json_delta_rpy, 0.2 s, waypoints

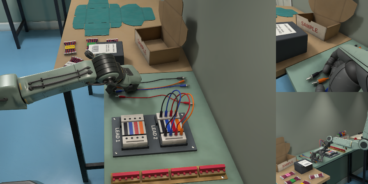R 524 270 2, -23 34 -91, 84 55 0, 19, tips 22 30 129, 23 83 130, 8 52 89, -13 48 80. Base. Camera 516 -525 633, 8 77 -64, 100 -9 1

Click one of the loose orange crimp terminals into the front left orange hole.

{"arm": {"position": {"x": 0.0, "y": 0.0, "z": -4.1}, "rotation": {"roll": 0.0, "pitch": -0.1, "yaw": 0.0}, "thumb": {"thumb_x": -0.2, "thumb_y": -0.3, "thumb_z": 0.1}, "index": {"index_x": 0.0, "index_y": 0.1, "index_z": -0.1}, "middle": {"middle_x": -0.4, "middle_y": -0.1, "middle_z": -0.3}, "ring": {"ring_x": 0.0, "ring_y": 0.0, "ring_z": 0.1}}, "base": {"forward": -0.2, "left": 0.0, "turn_left": 0.0}}
